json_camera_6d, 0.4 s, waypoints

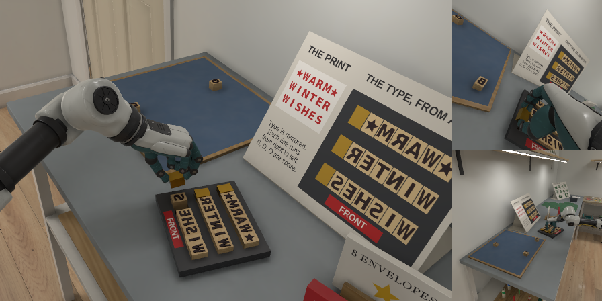R -94 43 879, 9 77 63, 94 -27 21, 23, tips 15 28 124, 23 65 125, 6 65 125, -10 42 56, -22 42 51. Base. Camera 635, 6 -80 -60
{"arm": {"position": [-0.094, 0.043, 0.879], "rotation": [-0.330, -0.573, 0.750, 0.940, -0.272, 0.207], "gripper": 0.023, "thumb": [0.015, 0.028, 0.124], "index": [0.023, 0.065, 0.125], "middle": [0.006, 0.065, 0.125], "ring": [-0.010, 0.042, 0.056], "little": [-0.022, 0.042, 0.051]}, "base": [0.000, 0.000, 0.000]}

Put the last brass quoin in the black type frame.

{"arm": {"position": [-0.093, 0.047, 0.883], "rotation": [-0.330, -0.574, 0.749, 0.940, -0.271, 0.206], "gripper": 0.008, "thumb": [0.016, 0.041, 0.120], "index": [0.023, 0.059, 0.124], "middle": [0.006, 0.058, 0.123], "ring": [-0.010, 0.042, 0.057], "little": [-0.021, 0.042, 0.051]}, "base": [0.000, 0.000, 0.000]}
